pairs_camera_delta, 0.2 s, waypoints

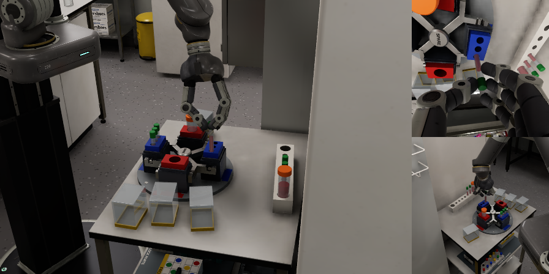R 9 -39 1311, 14 99 6, 98 -13 -17, 10, tips 0 -16 175, 30 9 176, 0 18 179, -30 11 176. Base. Camera 1637, -2 -87 -50

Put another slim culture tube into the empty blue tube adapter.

position x=+1 y=+19 z=+11 rotation rx=+0.0 ry=+0.0 rz=-0.1 grip=-10 thumb thumb_x=+0 thumb_y=+7 thumb_z=-3 index index_x=+0 index_y=+0 index_z=+0 middle middle_x=+0 middle_y=-11 middle_z=-4 ring ring_x=+0 ring_y=+0 ring_z=+0 | base forward=+0 left=+0 turn_left=+0.0
